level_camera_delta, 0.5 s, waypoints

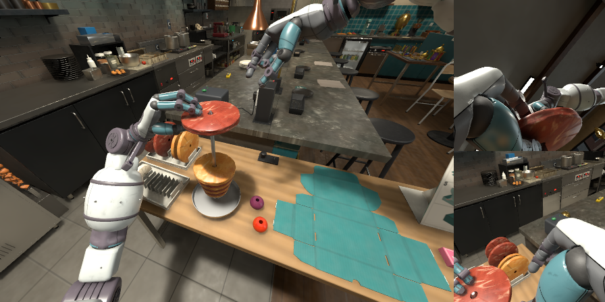R 79 123 438, -54 82 -19, -33 0 94, 32, tips 21 22 154, 22 94 155, 8 55 93. L -86 217 389, 99 8 8, -8 100 3, 17, tips 21 -38 153, 30 -75 154, 5 -75 154. Base. Head 6 41. Camera 623, 0 66 75, 100 0 0

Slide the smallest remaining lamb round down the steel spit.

R500500500500500500501t500500500i500500500m500500500 L500500500500500500526t500511501i500486500m500486501 B500500500 E501500
